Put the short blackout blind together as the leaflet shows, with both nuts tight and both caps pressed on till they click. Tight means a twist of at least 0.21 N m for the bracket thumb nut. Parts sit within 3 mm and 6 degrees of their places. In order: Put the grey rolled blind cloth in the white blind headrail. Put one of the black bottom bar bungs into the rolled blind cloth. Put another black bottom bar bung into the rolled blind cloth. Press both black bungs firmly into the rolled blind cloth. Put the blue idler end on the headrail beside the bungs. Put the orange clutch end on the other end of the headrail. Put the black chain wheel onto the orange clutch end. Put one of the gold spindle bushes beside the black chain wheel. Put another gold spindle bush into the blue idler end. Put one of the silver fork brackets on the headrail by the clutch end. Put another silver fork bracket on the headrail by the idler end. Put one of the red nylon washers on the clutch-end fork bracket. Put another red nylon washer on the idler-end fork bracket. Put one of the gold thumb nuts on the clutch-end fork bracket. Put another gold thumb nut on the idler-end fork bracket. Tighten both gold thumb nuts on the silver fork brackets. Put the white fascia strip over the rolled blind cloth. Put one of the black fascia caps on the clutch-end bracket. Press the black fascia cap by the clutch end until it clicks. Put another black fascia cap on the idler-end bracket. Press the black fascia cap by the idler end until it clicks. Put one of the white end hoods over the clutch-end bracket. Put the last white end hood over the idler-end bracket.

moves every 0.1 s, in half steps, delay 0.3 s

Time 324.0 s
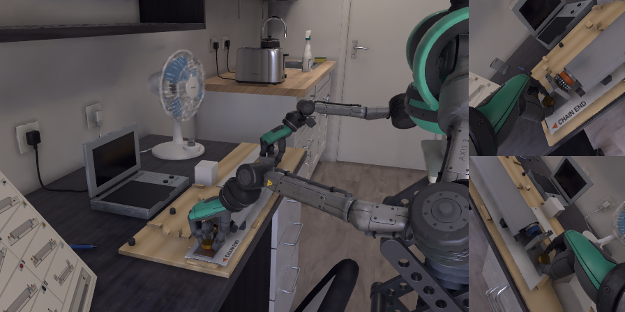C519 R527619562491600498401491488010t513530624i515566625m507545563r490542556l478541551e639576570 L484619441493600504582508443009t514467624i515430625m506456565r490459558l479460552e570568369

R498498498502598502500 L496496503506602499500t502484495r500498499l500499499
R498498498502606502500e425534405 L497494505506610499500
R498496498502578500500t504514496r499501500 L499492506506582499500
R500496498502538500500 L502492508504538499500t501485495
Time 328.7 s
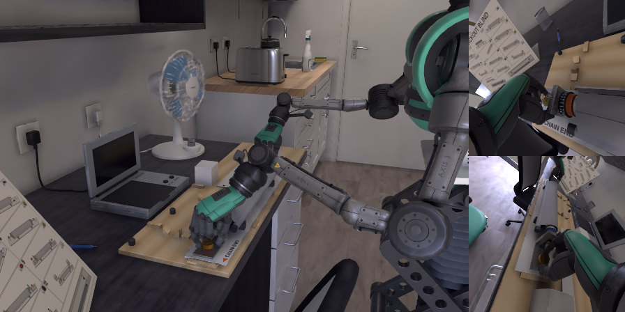C519 R527618562495599491447490416015t515526624i515568625m506543574r490540566l478538559e621568575 L483619442491600497594510531016t516473624i515428625m507457574r490459566l479461559e576587396

Rt500502500i500496499 Lt499496500
Rt500507498i501490497m500500498r500500498l501501499 Lt500497500
Rt501513496i502484495m500500497r500500497l501500497 Lt500496500
Rt501514496i502484495m500500497l501501497 Lt500497499i500504500
Ri502484495m500500497r500500497 Lt501491497i501510499m500500497r500500498l500500498
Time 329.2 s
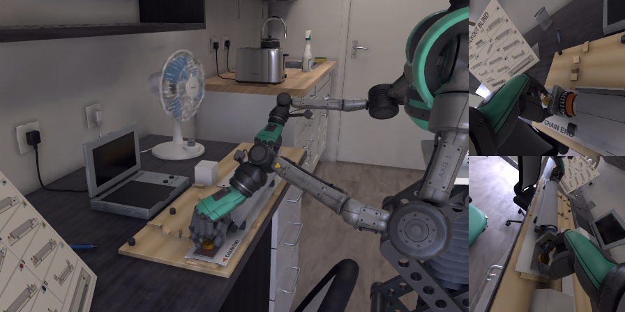C519 R527618562495600491447490415012t515528624i515567625m506543574r490540566l479539559e621568575 L483618442491600497594510531012t515468625i515426625m507457574r490459566l479461559e576587395

Rm500500497r500500497l501501497 Lt502486495i502515497r500500497
R500500500500524500500m500500497 L500500498500524500500m500500497l501500497
R502504500500568500500m500500497r500500497l500500498 L497500496500570500500t501485495i501514497m500500497r500500497
R504504497502598500500m500500497r500501497l500500498e590518499 L497500495502602500500t501484495m500500497r500500497l501499498
R503502495502606502500e581532477 L497498496504612499500t500485495m500500497l500500498
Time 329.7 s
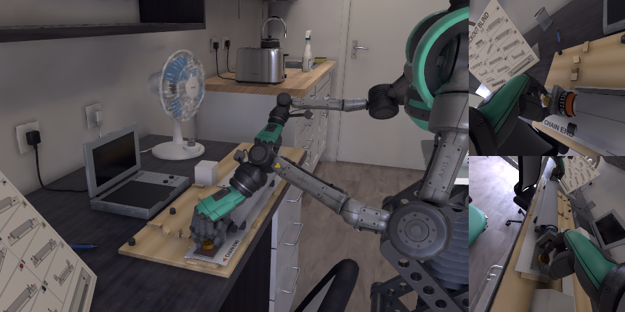C519 R527618562495600491448490415010t515529624i515566625m506544570r490540562l479540556e621568575 L483619442491600497594510531009t515467624i515429625m507457572r490459564l479461558e576587395

R499502496500602502500i503484496m500500497r500501498l500501498 L497498496504608499500t500484495m500500497r500500497l500500498
R499502496500596502500e538548447 L496498499504600499500
R497502496500592502500 L496498499504594499500t500485495m500500497r500499497l500499498
R497502496502592502500t503513496m500501498r500501499l500501499 L494496499506592499500
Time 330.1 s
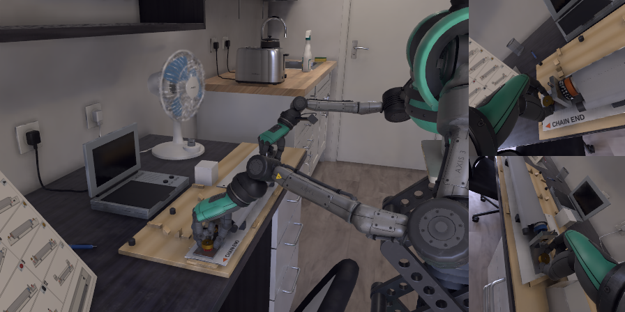C519 R527619562493600496410492458010t514530624i515566625m507544566r490541558l479540553e635572574 L484619441491600502596509472008t516467624i515431625m507457568r490459561l479460555e575577378

R497500496502592502500 L494496499506594499500
R497502496502596502500 L494496501506598499500m500499498r499499498l500499499
R497502496502604500500t504514496r500501499 L495496503506608501500
R497500496502600500500e428522419 L497494505506602501500
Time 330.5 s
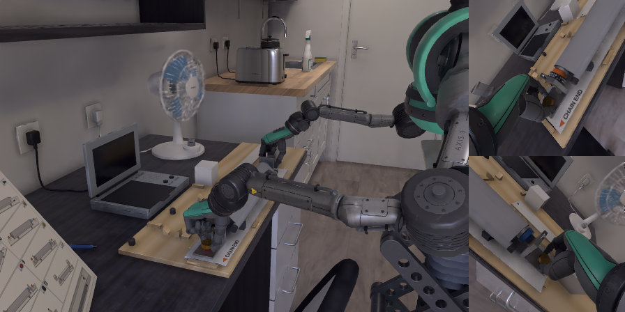C519 R527619562491600502403491522010t514529624i516565625m507544564r490541557l478541551e639582562 L483619440495600506557508419009t516467624i515431625m507457565r490459558l479460553e565564368

R497500496502562500500 L499492506506564499500
R500500498502524500500 L500492508504526499500
L502494508502506500500
hold
